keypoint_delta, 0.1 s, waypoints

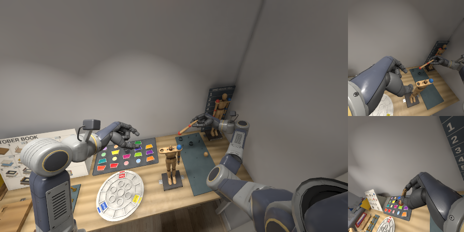R 106 531 503, -95 22 -22, -23 -1 97, 2, tips 16 34 123, 17 57 125, 7 45 63, -10 43 55, -22 42 51. L -135 391 292, 69 70 15, 21 0 -98, 23, tips 15 -20 124, 15 -74 126, 6 -43 74, -10 -40 66, -22 -39 59. Base. Camera 1633, 0 69 73, 100 0 0

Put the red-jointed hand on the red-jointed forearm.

R497504515516551512518551503t501511496i501489496m500499501r500499500l501500500 L500500500t500501500i500501500m500500499r500500500l500500500 B500500500
